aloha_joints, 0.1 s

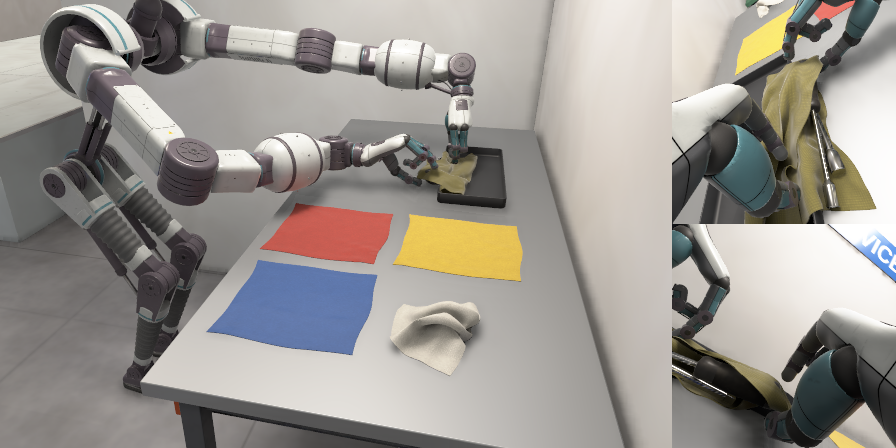R joints 92 32 -83 95 -28 -64 97, 933 -47 909, 80 -2 -60, 60 -1 80, 25, tips 22 26 153, 22 89 154, 9 54 91. L joints 113 5 -63 6 101 -79 -82, 1002 137 901, 1 -1 -100, -22 98 -1, 17, tips 21 -32 154, 23 -85 155, 9 -54 93. Torso joints 403. Base. Camera 1040 -1447 1435, -22 87 -44, 97 24 0
[1.979, 0.092, -1.107, 0.102, 1.758, -1.381, -1.436, 0.14, 0.021, -0.032, 0.154, 0.023, -0.085, 0.155, 0.009, -0.054, 0.093, 1.605, 0.563, -1.451, 1.657, -0.481, -1.117, 1.697, 0.21, 0.022, 0.026, 0.153, 0.022, 0.089, 0.154, 0.009, 0.054, 0.091, 0.403, 0.000, 0.000, 0.000]

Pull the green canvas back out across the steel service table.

[1.968, 0.107, -1.038, 0.144, 1.682, -1.383, -1.412, 0.14, 0.021, -0.032, 0.154, 0.023, -0.085, 0.154, 0.009, -0.055, 0.093, 1.610, 0.566, -1.449, 1.669, -0.474, -1.123, 1.689, 0.22, 0.021, 0.024, 0.153, 0.022, 0.089, 0.155, 0.009, 0.054, 0.093, 0.403, 0.000, 0.000, 0.000]
